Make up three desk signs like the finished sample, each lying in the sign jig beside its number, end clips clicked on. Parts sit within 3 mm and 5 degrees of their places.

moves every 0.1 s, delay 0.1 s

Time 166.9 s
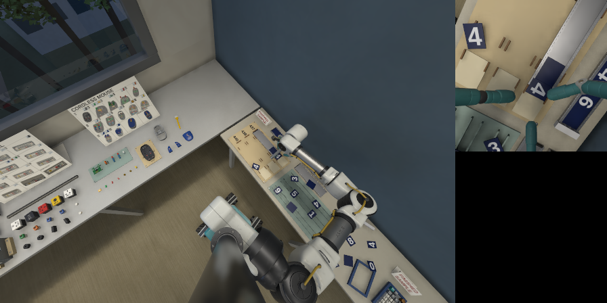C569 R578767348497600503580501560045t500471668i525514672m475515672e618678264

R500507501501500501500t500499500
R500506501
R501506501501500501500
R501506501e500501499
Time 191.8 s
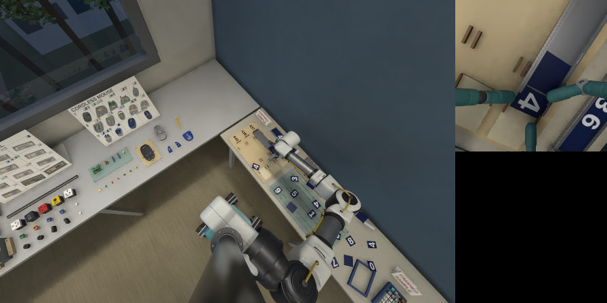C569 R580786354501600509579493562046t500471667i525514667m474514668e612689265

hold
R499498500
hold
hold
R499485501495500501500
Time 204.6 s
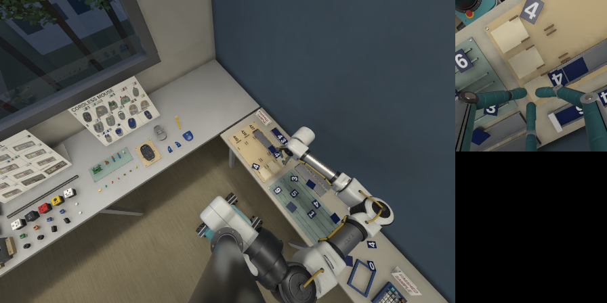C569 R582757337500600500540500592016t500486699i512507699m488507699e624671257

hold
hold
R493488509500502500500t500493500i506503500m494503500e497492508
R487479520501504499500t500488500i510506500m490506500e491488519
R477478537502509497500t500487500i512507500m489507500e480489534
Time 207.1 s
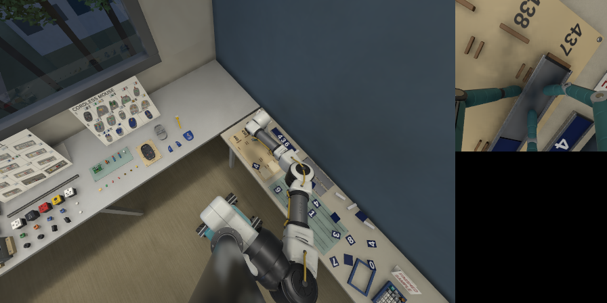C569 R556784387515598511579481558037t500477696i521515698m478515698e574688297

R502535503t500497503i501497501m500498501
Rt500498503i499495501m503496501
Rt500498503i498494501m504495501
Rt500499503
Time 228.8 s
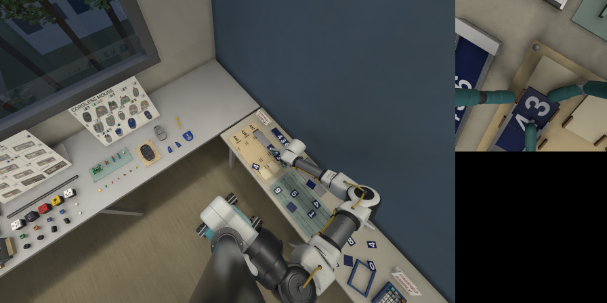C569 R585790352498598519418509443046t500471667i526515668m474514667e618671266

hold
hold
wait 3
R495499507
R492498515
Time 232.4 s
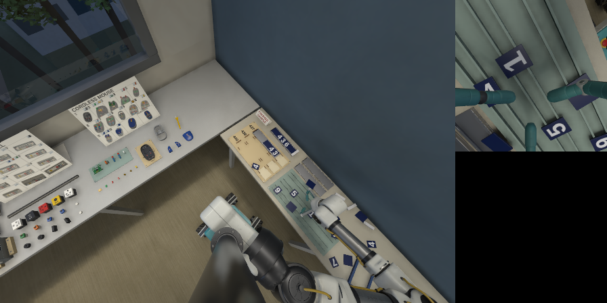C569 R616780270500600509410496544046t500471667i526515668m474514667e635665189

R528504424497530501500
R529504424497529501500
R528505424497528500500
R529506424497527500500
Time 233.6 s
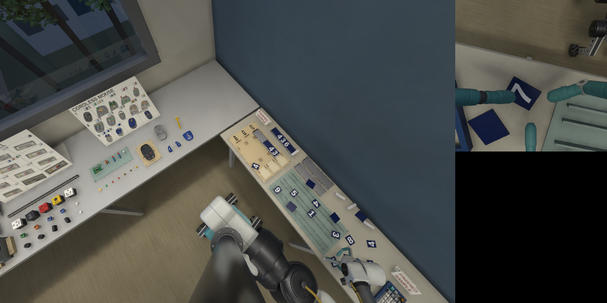C569 R643789202501600501467500595046t500471667i526515668m474514667e608656141

hold
hold
hold
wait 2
R498499501
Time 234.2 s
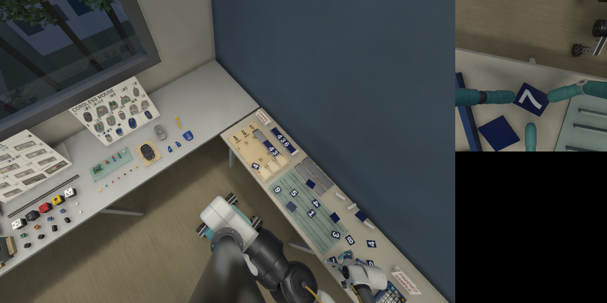C569 R644789200502600500469501595046t500471667i526515668m474514667e608655140

hold
R498499501
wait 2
R499504501500500501500
R499510501500499501500
R499513500
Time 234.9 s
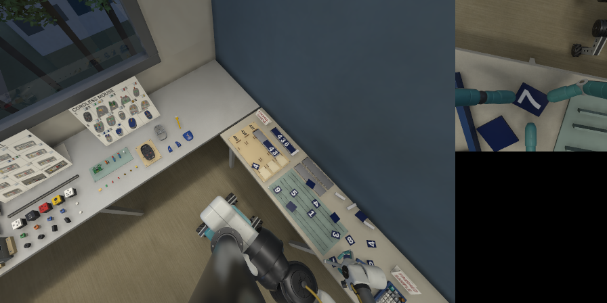C569 R644790200501600500469501595046t500471667i526515668m474514667e608656141

R499513500
R499508500
R499505500
hold
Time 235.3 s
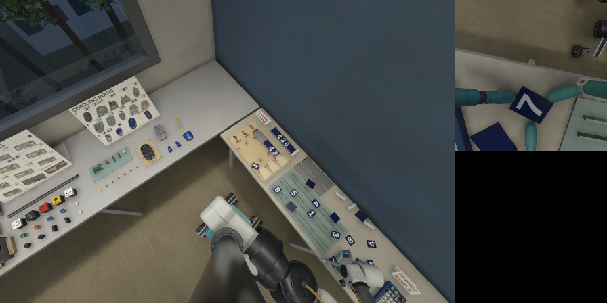C569 R644794200500600500468500595046t500471667i526515668m474514667e610657143

hold
R498500500t500502501i498499500m502499500
Rt500504500i496498500m504498500
hold
Rt500504500i496497500m504498500
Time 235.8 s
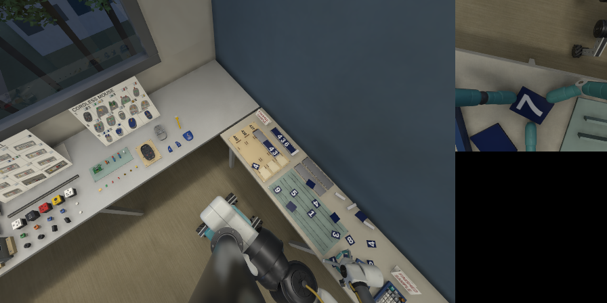C569 R644795200501600500468501595041t500473667i524514667m476513667e611657143

Rt500504501i500500501m500501500
Rt500501500i497499499m503499499
Rt500502498i494497497m506497497
hold
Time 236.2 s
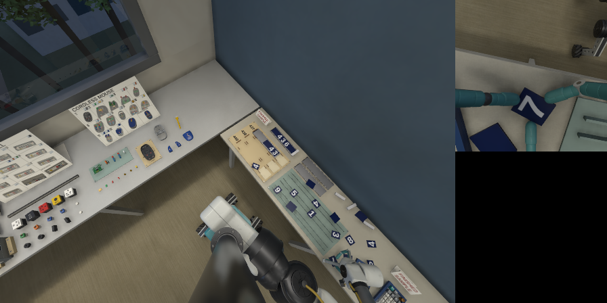C569 R644794200501600500468500595038t500477667i523513667m477513667e611657143

Rt500501499i494498498
Ri495498498
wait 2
R499497500
R499494500
R499489500
R498484500t500501500m505499498
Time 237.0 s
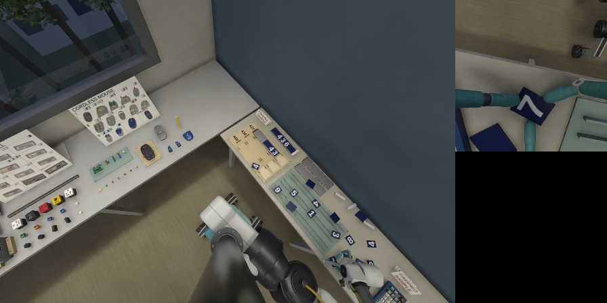C569 R644794200500600500468500595036t500477665i523511667m477511667e610657143

R498481500e489498491
R499484500
hold
hold
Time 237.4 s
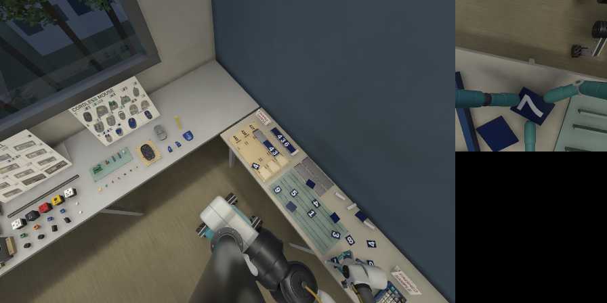C569 R644789200501600500468500595036t500477666i523511667m477512667e608656140

hold
hold
R493494515500497500500
R487490532500493500500
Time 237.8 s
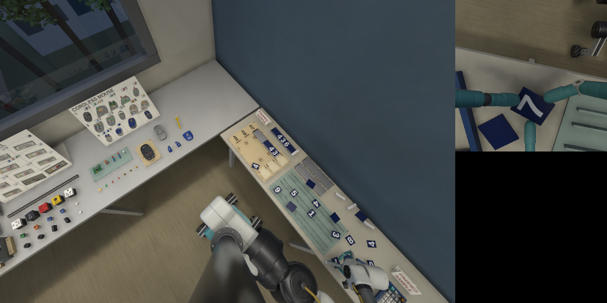C569 R644788200500600500468500595036t500477666i523511667m477512667e607656140

R479487552500488500500
R474487564500484500500
R471489572500479500500
R469490574500476500500
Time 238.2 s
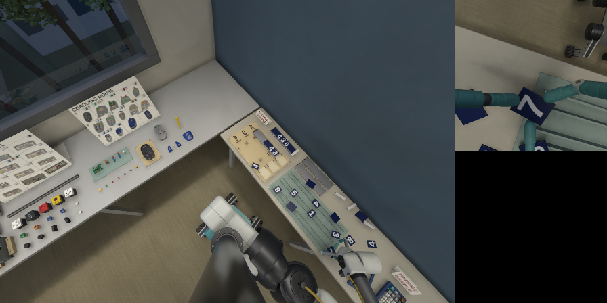C569 R638785216501600500456500590036t500477666i523511667m477512667e612657145

R469492576500473500500
R469493576501472500500e535512554
R469494576501470500500
R470494576501469500500
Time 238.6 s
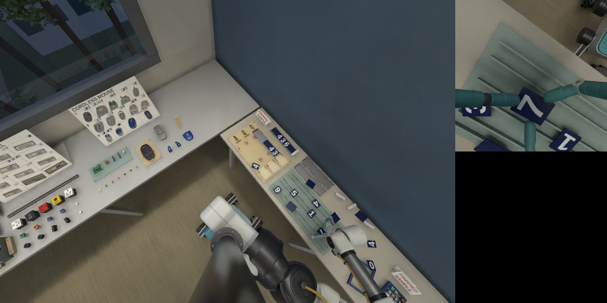C569 R628783240500600500431500573036t500477666i523511667m477512667e623662159

R470496575500467499500
R469497575500466499500
R469498575500466499500e521508576
R469498576501466500500m505499499
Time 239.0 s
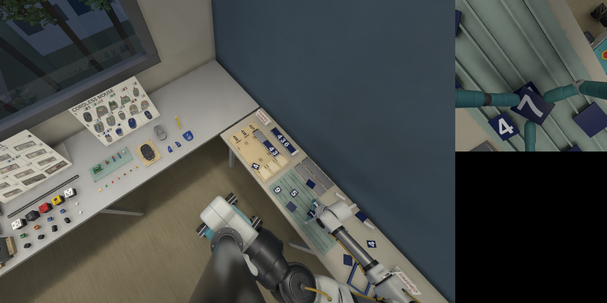C569 R619782264501600500410501543036t500477666i523511667m477512667e633666181

R470499576501466500500
R469500576501466500500i495499499
R469501575501466499500
R469502575500467499500e493504581
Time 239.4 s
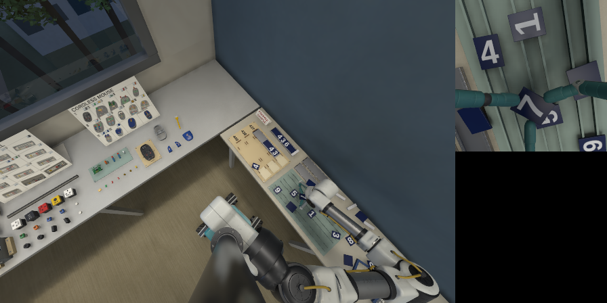C569 R609782288501600501400501506036t500478666i523511667m477512667e637668207

R469503575500468499500t500501499e488502580
R469503576500470499500
R469505575501472499500
R469506575501474499500
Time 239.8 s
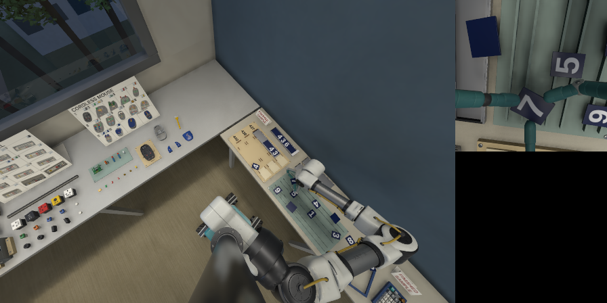C569 R600783312501600501404501471036t500478665i523511668m477512667e634669234

R469508575501476499500
R470509573501478499500
R474510562501483500500e464509557
R480510549501488500500m505498498e469510543
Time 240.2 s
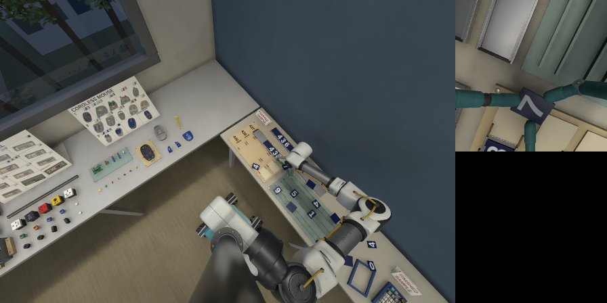C569 R591786335501600501415502447036t500478665i523511668m477512667e624673256

R487507530
hold
hold
hold
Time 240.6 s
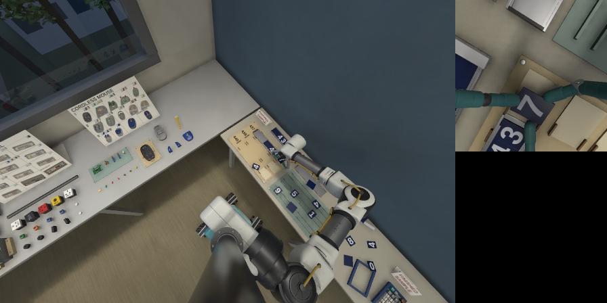C569 R587789345501600501420502440036t500478665i523511668m477512667e617675267

hold
R499499500500500499500
Rt500501500i495500498
R499500499498500502500
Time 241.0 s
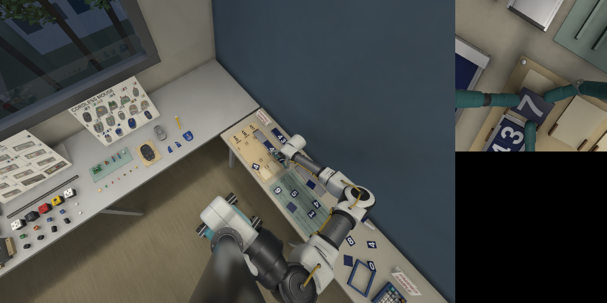C569 R587789345501600502420502440036t500478665i523511668m477512667e617675267

R499501498496500507500
R499503498495500508500i495499498
R499504499496500507500
R499503500
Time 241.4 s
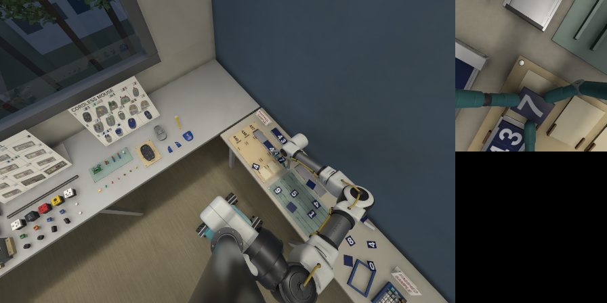C569 R587790344495600498420495440036t500478665i523512667m477511667e616676267

R500501501m505499498
R500501500501500498500
R500501500504500493500
R499502499506500492500i497499499m503499499
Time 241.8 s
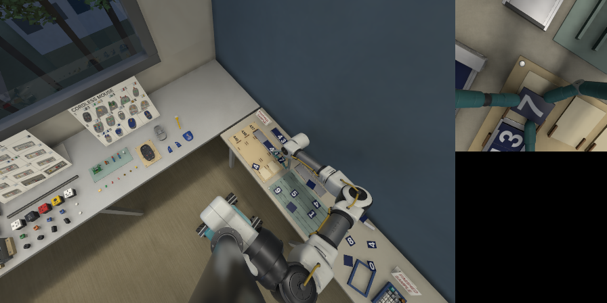C569 R587791345494600497420494440036t500478665i523512667m477511667e615677268

Rt500499500i499500500m500499500
Ri501501500m499500500
Rt500498500i502501500m498501500
Rt500497500i503502500m498502500
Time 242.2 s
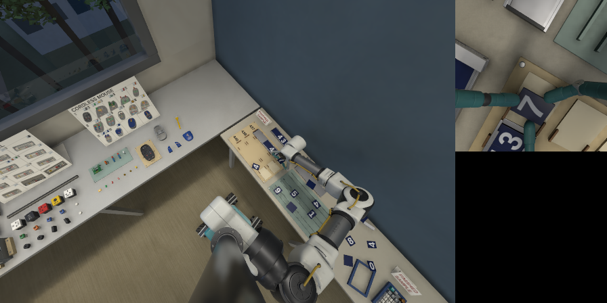C569 R588791345500600502420501440037t500477665i523512667m476511668e616677267

R498499500t500497500i503502500m498502500
Ri503502501
hold
R498498500i502501501
R499496500
R500495500502500500500
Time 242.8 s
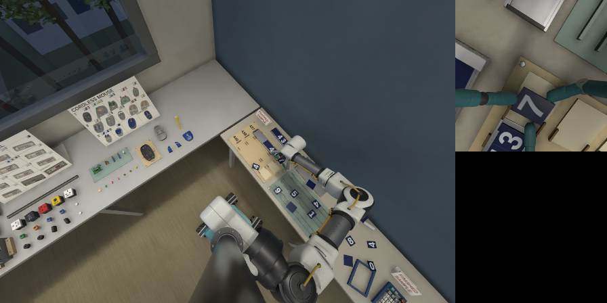C569 R588791345500600502420501440044t500474665i526514668m474513668e616677266

R502494501507500500500t500499501
R503495501511500501500t500498501i499500500m500501500
R504496500514500501500
R500498503512500502500t500498501
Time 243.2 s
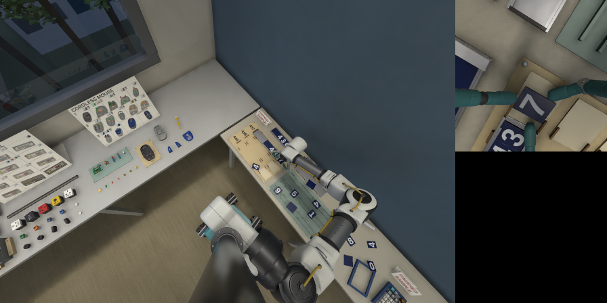C569 R588790345500600508420504440045t500473666i527515668m474514668e619676263

R493499509
R487500515
R484499518i499500500
R487499515e491500513
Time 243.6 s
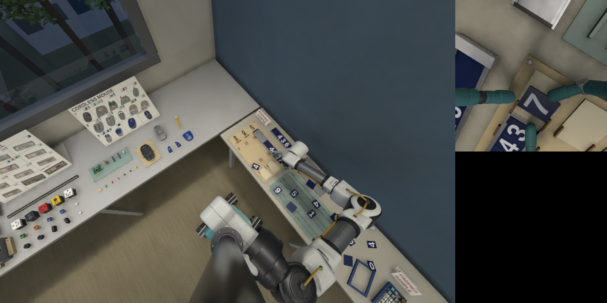C569 R587790349498598518420509441046t500471667i526515668m474514668e621678260

hold
hold
hold
hold
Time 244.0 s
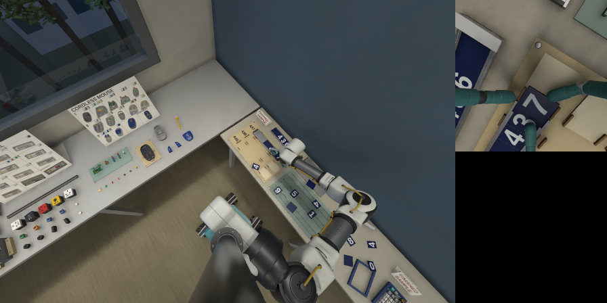C569 R584790352498598518420509441046t500471667i526515668m474514668e619678263

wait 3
R499499499
hold
hold
R495499507501500499500
R491500515
R486500521501500500500
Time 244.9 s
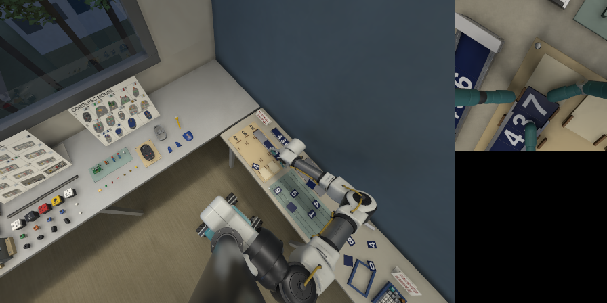C569 R584790352498598518420509441046t500471667i526515668m474514668e618678263

R484499522
R488499516
hold
hold
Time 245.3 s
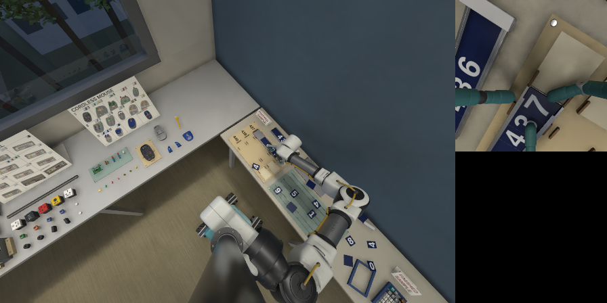C569 R580790359498598519420510441046t500471667i526514668m474514668e614679268

hold
hold
R500496499
R501493498
R501489498
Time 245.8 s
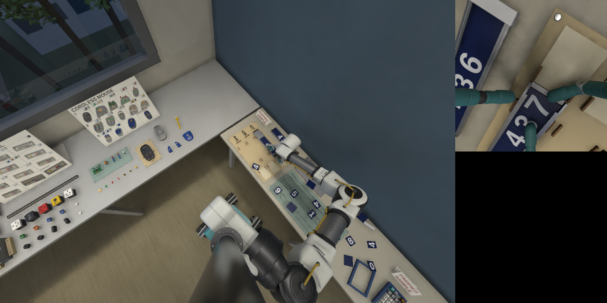C569 R580790359498598519420510441046t500471667i526515668m474514668e614680269

R501486497t500497505i502502504m498502504
R508485489499503501500t500496516i506504517m495504517
R518485477497506502500i506504517m494504517
R530486462494512504500t500495510e525485471
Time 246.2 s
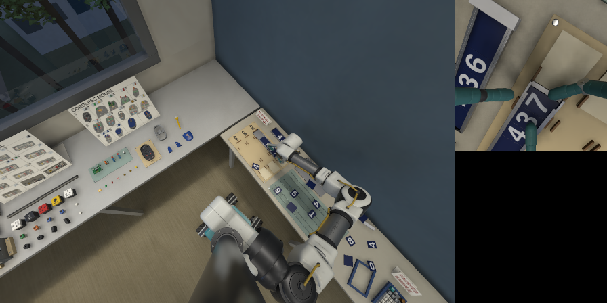C569 R581786358498598519419510442054t500467675i529517676m471517676e616677267

R539486452491517506500e528484464
R545488447489522508500t500497502e528484460
R546490445487525508500t500500501
R547492444485527508500
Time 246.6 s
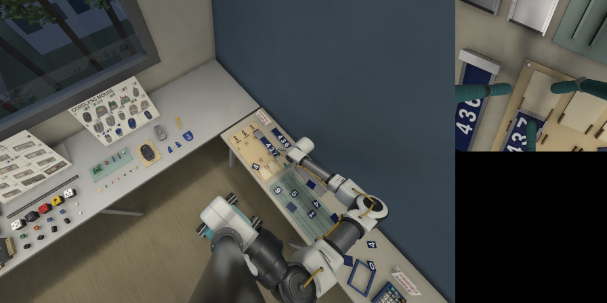C569 R592782345495599512411501455063t500462686i532519686m467519686e624673256

R547492444484527507500
R547494444484528507500e516492467
R547496444484527505500e513493470
R546499444484525504500e511494471
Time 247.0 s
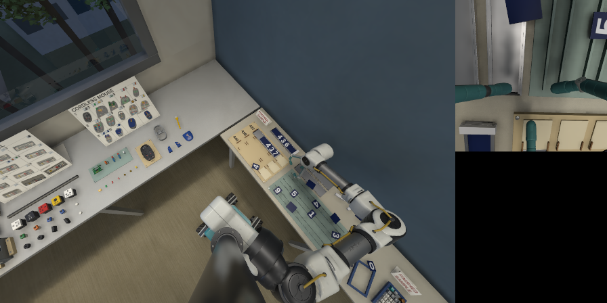C569 R607780326488599499402488485062t500463686i532519686m467519686e631670244

R545500445485522503500e509496473
R539503452488517502500e507499476
R530504462492512501500e506500480
R518503476
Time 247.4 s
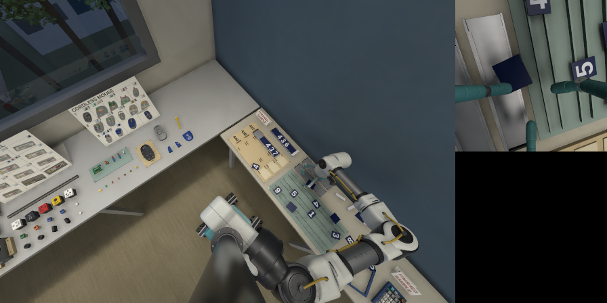C569 R622780308482597487402484513062t500463686i532519686m467519686e634668235

R508501488497503500500
hold
hold
hold
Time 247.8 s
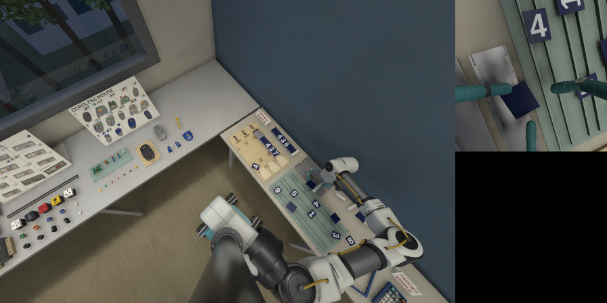C569 R626781302480597484403484519062t500463686i532519686m467519686e635667232

R498505499
R497510499499500500500
R496514498
R496513499
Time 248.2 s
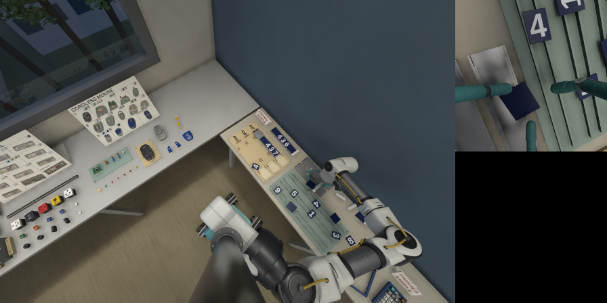C569 R626782301480597483403484520062t500463686i532519686m467519686e635668232

R496510498
R496507498t500503492i498498492m503498492
R497505499t500503497i498498499m503498499
R497505499t500504499i495497499m506497499
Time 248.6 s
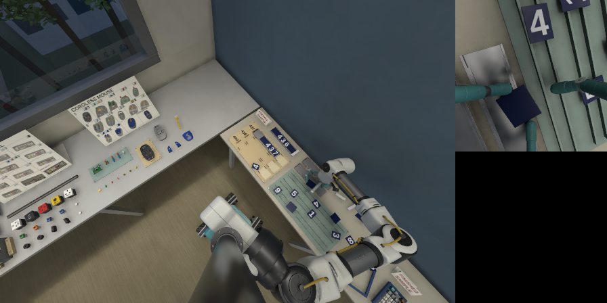C569 R625786301480596482403484520057t500465681i530518681m470517681e634671233

R498504499t500504499i495497498m505497498
hold
R498502499
R498499500
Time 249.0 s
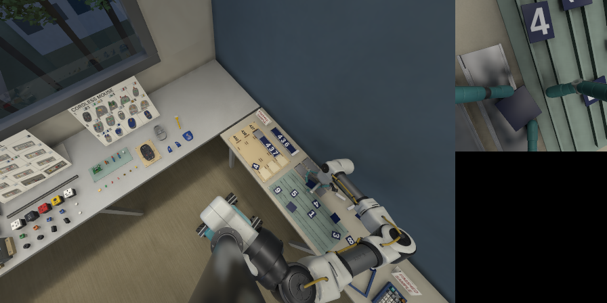C569 R625787301480597483403484520051t500467680i525514680m472519681e634671233

R499495500
R499491500
R499485501
R499481501t500502499i500500499m503497498
